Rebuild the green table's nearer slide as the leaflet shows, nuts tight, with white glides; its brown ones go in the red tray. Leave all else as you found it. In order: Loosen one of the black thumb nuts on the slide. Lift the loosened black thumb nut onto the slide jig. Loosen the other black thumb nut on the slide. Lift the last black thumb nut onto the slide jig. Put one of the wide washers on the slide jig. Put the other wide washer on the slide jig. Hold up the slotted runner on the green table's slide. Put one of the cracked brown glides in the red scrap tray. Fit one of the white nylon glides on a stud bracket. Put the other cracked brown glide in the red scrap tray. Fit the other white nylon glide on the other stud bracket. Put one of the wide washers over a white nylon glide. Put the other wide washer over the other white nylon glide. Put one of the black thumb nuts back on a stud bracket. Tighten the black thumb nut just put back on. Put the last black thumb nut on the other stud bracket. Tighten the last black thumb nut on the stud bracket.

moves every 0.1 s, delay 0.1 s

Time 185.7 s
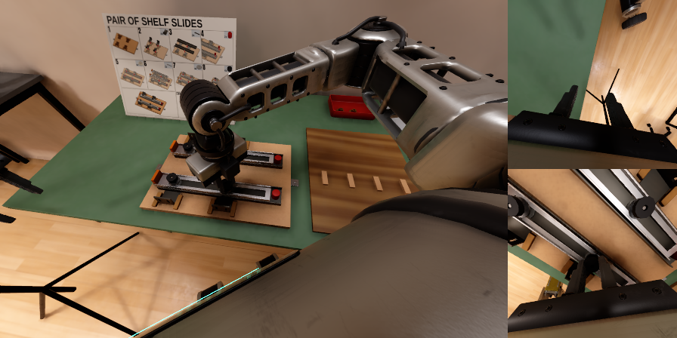C554 R485592304500600500578500562023e551532333 L384582287500600500486500401052e376521215 E475554

R500501500500557500500e500502500
R500501500500557500500
R500501500500557500500
R500501500500557500500
R500501500500553500500
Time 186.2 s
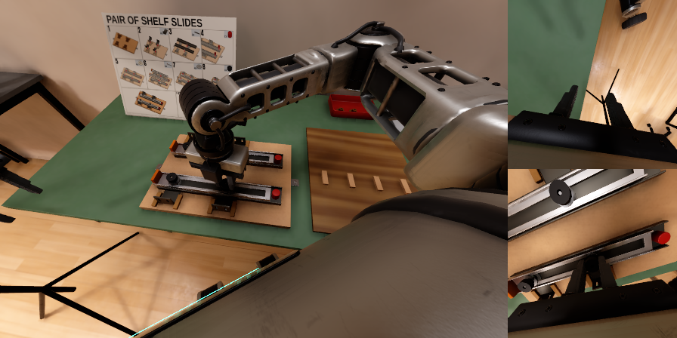C554 R485592304500600500593500463023e551533333 L384582287500600500486500401052e376521215 E475554

R500501500500533500500
R500501500500513500500
hold
hold
R500501500500499500510
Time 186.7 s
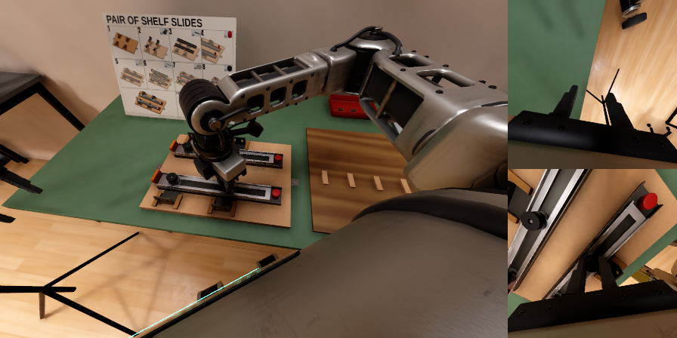C554 R485592304500600500570500429023e551535333 L384582287500600500486500401052e376521215 E475554

R500501500500499500509
R500500500500496500500
R500499500500476500500e501493501
R500499500500455500500
R500500500500445500500
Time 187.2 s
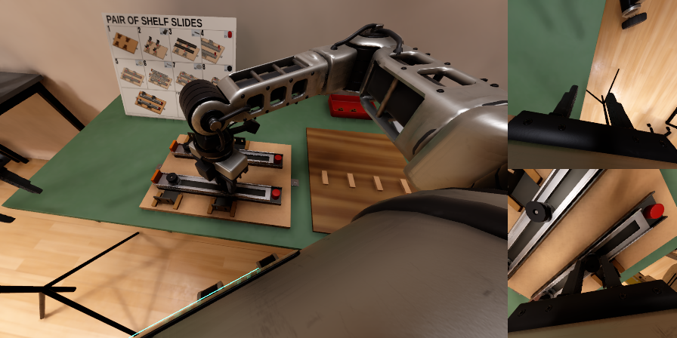C554 R485592304500600500585500448032e551534333 L384582287500600500486500401052e376521215 E475554

R500500500500444500500
R500500500500444500500
R500500500500443500500
R500500500500443500500
R500500500500443500500
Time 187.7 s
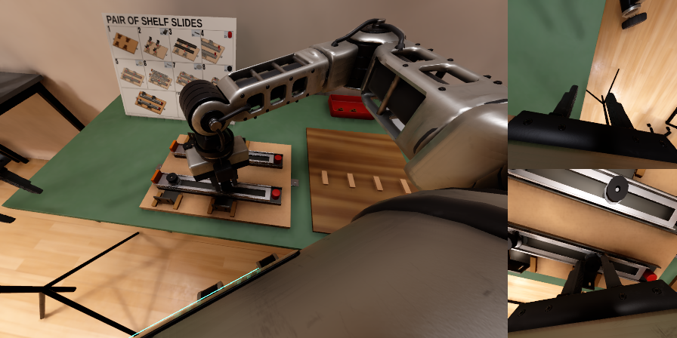C554 R485592304500600500588500547032e551532333 L384582287500600500486500401052e376521215 E475554

R500500500500443500500e499495500
R500500500500443500500
R500500500500443500500
R500500500500444500500
R500500500500444500500
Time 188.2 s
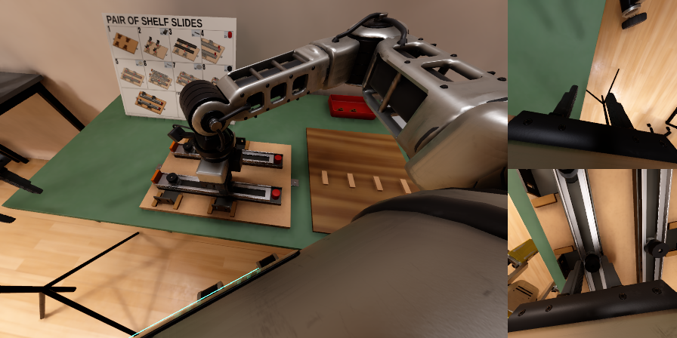C554 R485592304500600500493500600032e551530333 L384582287500600500486500401052e376521215 E475554

R500500500500443500500
R500500500500443500500e499494500
R500500500500443500500
R500500500500443500500
R500500500500443500500
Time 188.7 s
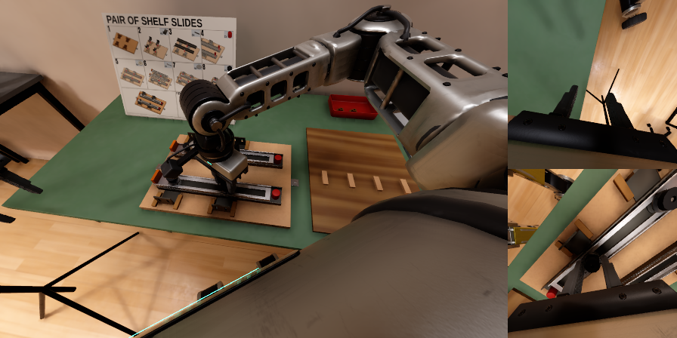C554 R485592304500600500415500553032e550528333 L384582286500600500486500401052e376521215 E475554

R500500500500444500500
R500500500500444500500
R500500500500443500500
R500500500500443499500
R500500500500443499500e498495500
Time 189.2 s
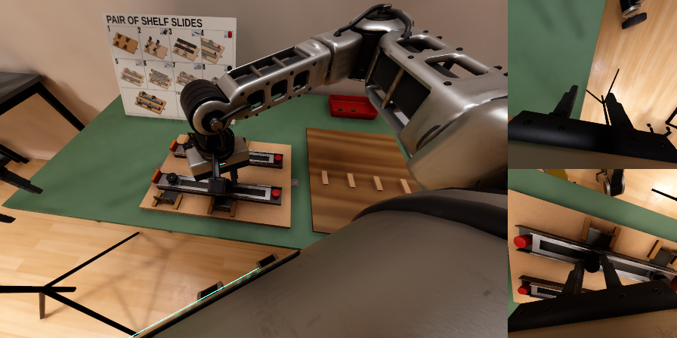C554 R485592304500600500411500453032e551528333 L384582287500600500486500401052e376521215 E475554

R500500500500443500500
R500500500500443500500
R501500500500447500500
R500500500500467500500
R500500500500488500500
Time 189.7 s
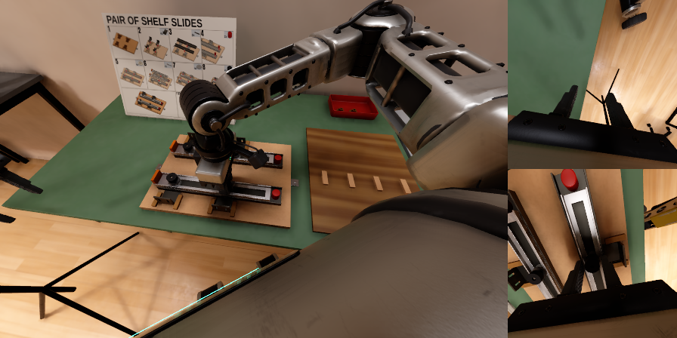C554 R485592304500600500490500400032e550527333 L384582287500600500486500401052e376521215 E475554

R500500500500498500500
R500500500500500500483
hold
hold
hold
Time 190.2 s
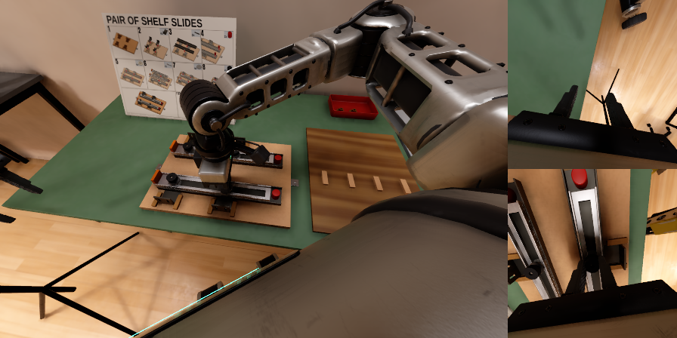C554 R485592304500600500495500400023e550527333 L384582287500600500486500401052e376521215 E475554

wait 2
R500500500500523500490
R500500500500546500500e500499500
R500500500500556500500
R500500500500557500500
R500500500500557500500
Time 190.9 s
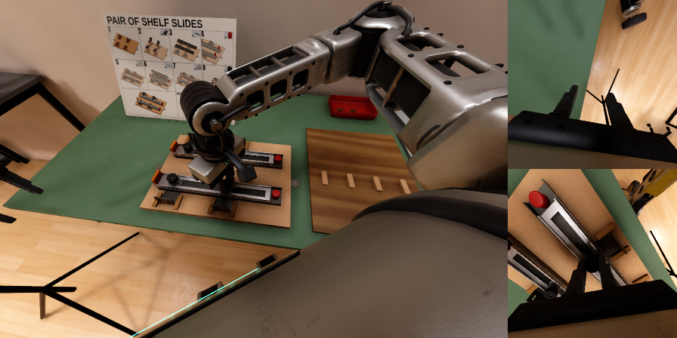C554 R485593304500600500436500423023e550527333 L384583287500600500486500401052e376521215 E475554

R500500500500557500500
R500500500500557500500e500501501
R500500501500557500500
R500500501500557500500
R500500501500557500500
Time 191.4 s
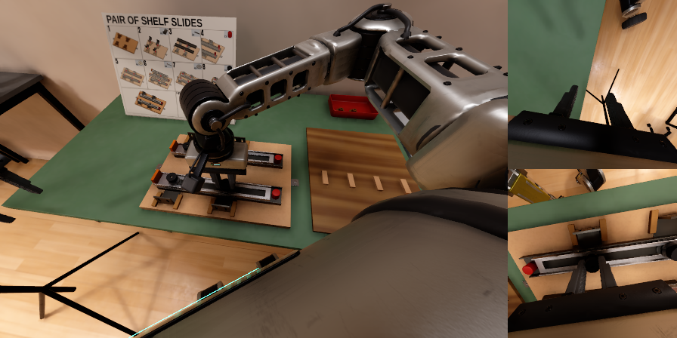C554 R485592304500600500401500517023e550528333 L384582287500600500486500401052e376521215 E475554

R500500500500557500500
R500500500500557500500e500501500
R500500500500557500500
R501500500500557500500
R501500500500557500500
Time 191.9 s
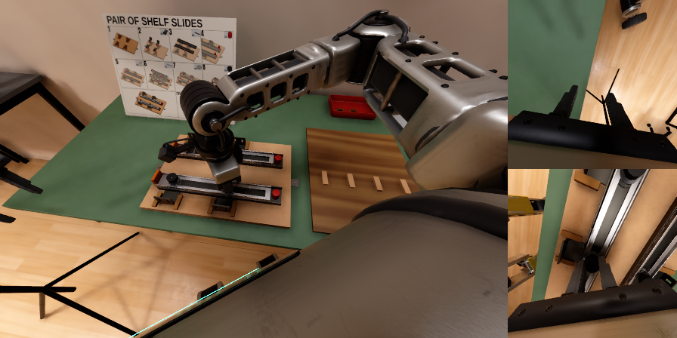C554 R485593304500600500466500594023e551530333 L384582287500600500486500401052e376521215 E475554

R501500500500556500500e500499500
R501500500500556500500
R501500500500557500500
R501500500500557500500
R500500500500557500500
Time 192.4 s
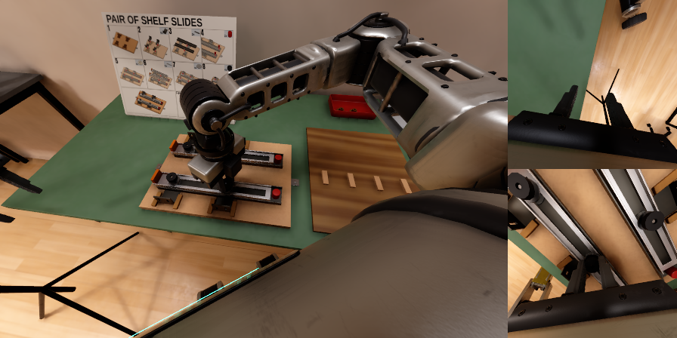C554 R485592304500600500564500577023e551530333 L384582287500600500486500401052e376521215 E475554

R500500499500557500500
R500500499500557500500
R500500499500557500500e500502500
R500500499500557500500
R500500499500556500500
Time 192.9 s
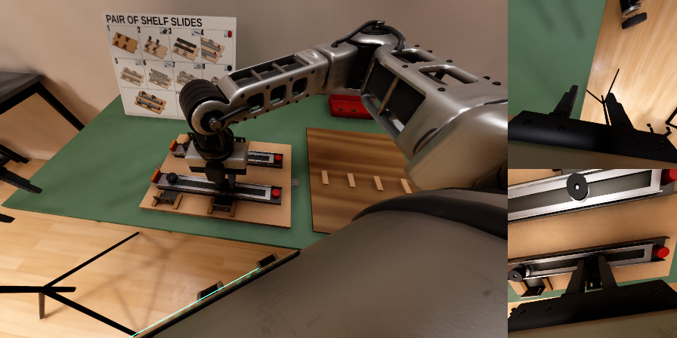C554 R485592304500600500599500483023e551533333 L384582286500600500486500401052e376521215 E475554

R500500499500553500510
R500500499500534500509
R500500500
hold
R500500500500496500500
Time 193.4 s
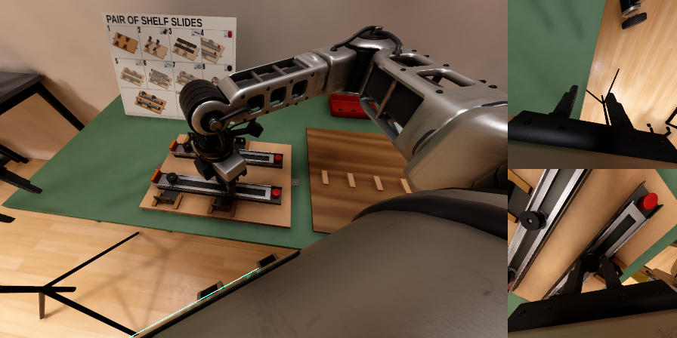C554 R485592304500600500571500430032e551535333 L384582287500600500486500401052e376521215 E475554

R500500500500477500500
R500500500500456500500e501494501
R500500500500445500500
R500500500500443500500
R500500500500443500500
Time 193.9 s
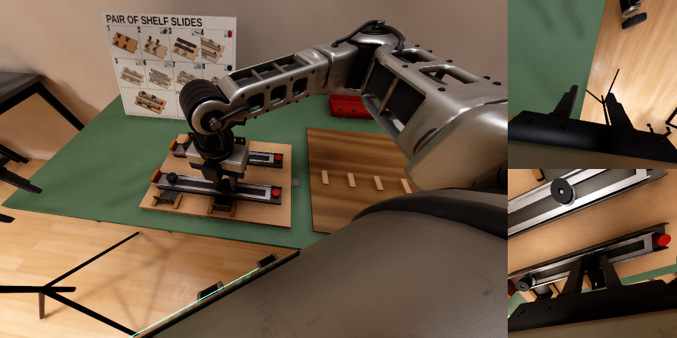C554 R485592304500600500600500497032e551533333 L384582287500600500486500401052e376521215 E475554

R500500500500443500500
R500500500500443500500
R500500500500444500500e499494500
R500500500500444500500
R500500500500443500500
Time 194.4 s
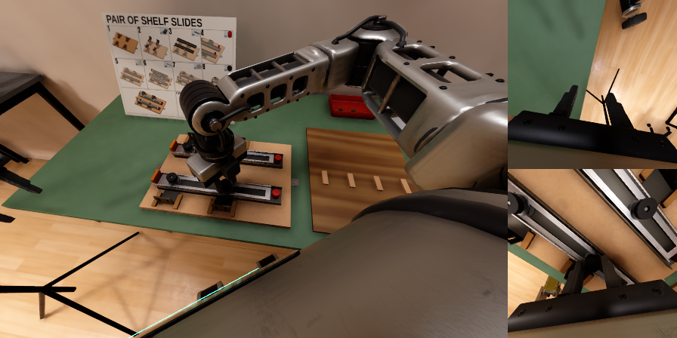C554 R485592304500600500553500585032e551531333 L384582287500600500486500401052e376521215 E475554

R500500500500443500500
R500500500500443500500
R500500500500443500500
R500500500500443500500
R500500500500443500500e499494500
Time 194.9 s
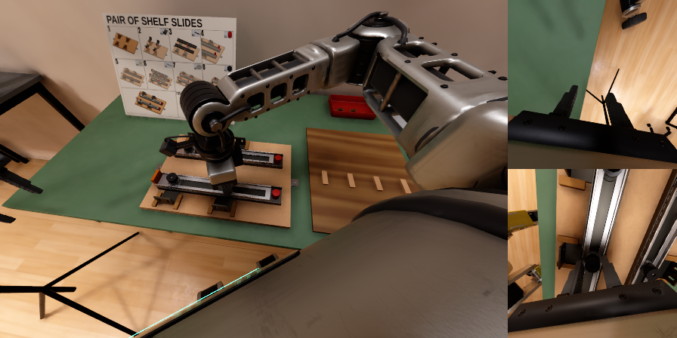C554 R485593304500600500463500593032e551530333 L384582287500600500486500401052e376521215 E475554

R500500500500444500500
R500500500500444500500
R500500500500443500500
R500500500500443500500
R500500500500443500500
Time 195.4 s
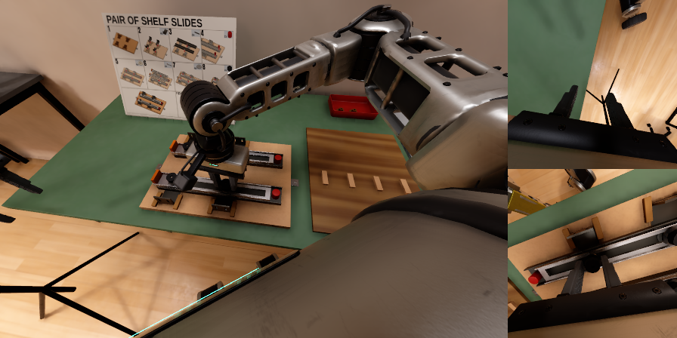C554 R485592304500600500401500514032e551528333 L384582287500600500486500401052e376521215 E475554

R500500500500443499500
R500500500500443499500
R500500500500443500500e500495500
R500500500500444500500
R500500500500444500500
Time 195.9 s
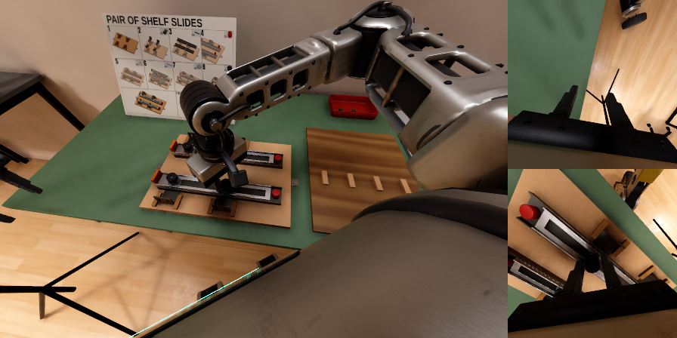C554 R485592304500600500438500421032e550527333 L384582287500600500486500401052e376521215 E475554

R500500500500447500500
R500500501500466500500
R500500500500487500500
hold
R500500500500500500483
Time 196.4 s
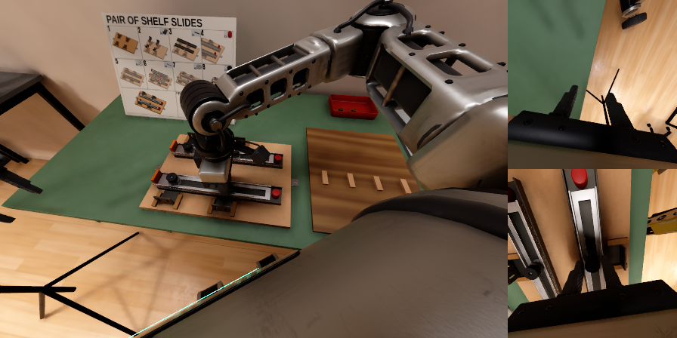C554 R485592304500600500495500400032e550527333 L384582287500600500486500401052e376521215 E475554

hold
hold
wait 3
R500500500500524500500
R500500500500547500500
R500500500500556500500e500499500
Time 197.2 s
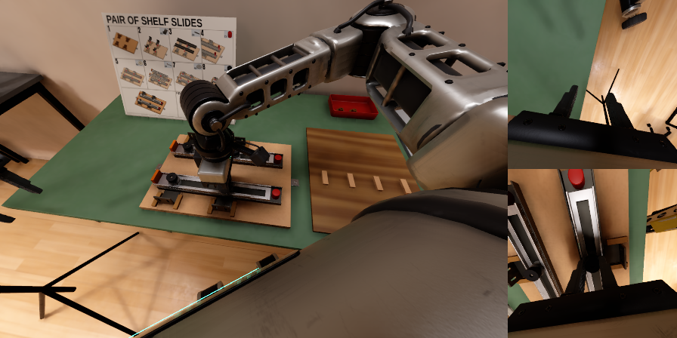C554 R485592304500600500482500402024e550527333 L384582287500600500486500401052e376521215 E475554

R500500500500556500500
R500500500500557500500
R500500500500557500500
R500500500500557500500
R500500500500557500500
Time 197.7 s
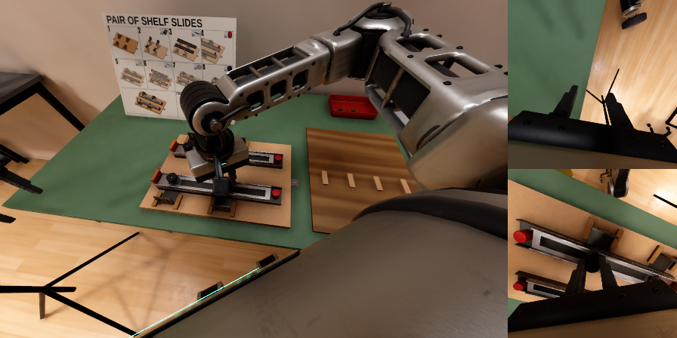C554 R485593304500600500406500465024e550528333 L384582287500600500486500401052e376521215 E475554

R500500500500557500500e499499500
R500500500500557500500
R500500500500557500500
R500500500500557500500
R500500500500557500500
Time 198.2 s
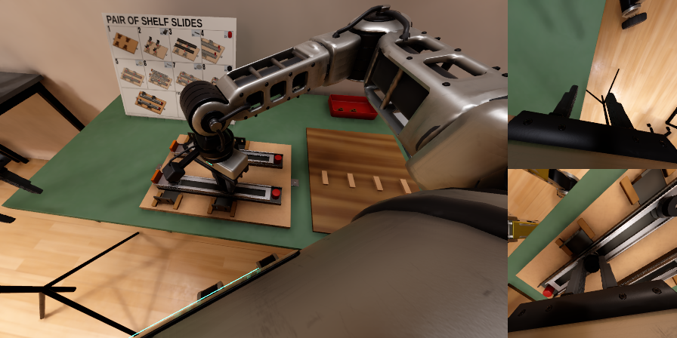C554 R485593304500600500423500564024e550529333 L384582287500600500486500401052e376521215 E475554

R500500500500557500500
R500500500500556500500
R500500500500556500500e500501500
R500500500500557500500
R500500500500557500500
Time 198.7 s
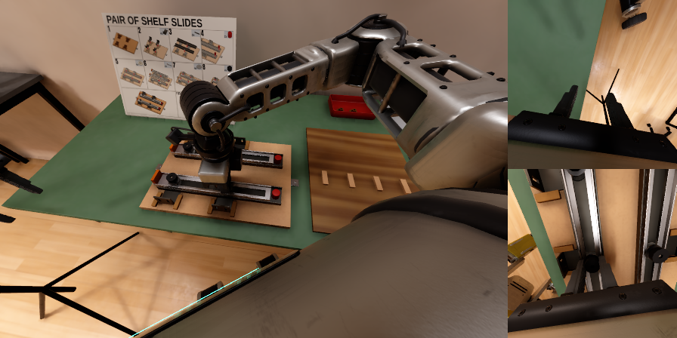C554 R485593304500600500516500599024e551531333 L384582287500600500486500401052e376521215 E475554

R500500500500557500500
R500500500500557500500
R500500500500557500500e500501500
R500500500500557500500
R500500500500557500500
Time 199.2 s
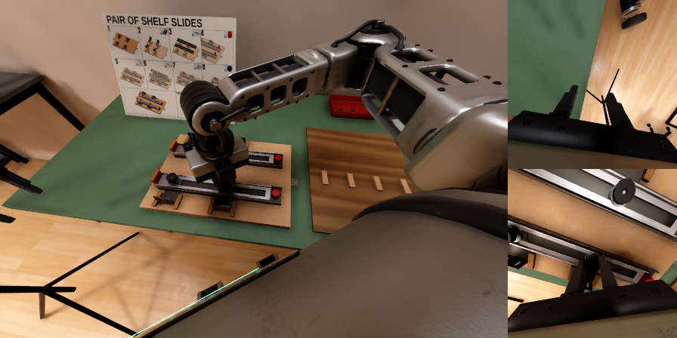C554 R485593304500600500594500535024e551532333 L384582286500600500486500401052e376521215 E475554

R500500500500557500500
R500500500500557500500
R500500500500553500510
R500500500500533500508
R500500500500509500500
